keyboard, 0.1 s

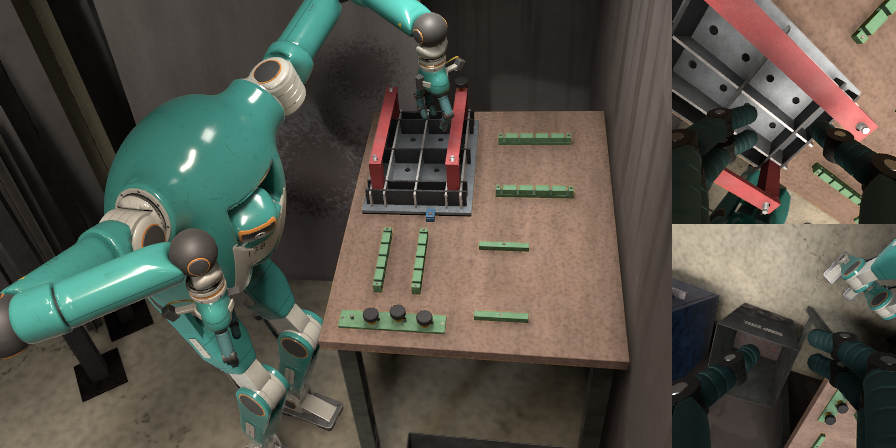R -327 1008 767, 0 100 0, -22 0 97, 39, tips 0 -29 146, 12 27 147, -12 27 147. L 81 1069 1418, 0 100 1, 46 1 -89, 43, tips 0 30 145, 12 -30 146, -12 -30 146. Base. Camera 1267, -10 69 71, 99 14 0

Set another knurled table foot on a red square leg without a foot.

L> a9 f4 s21
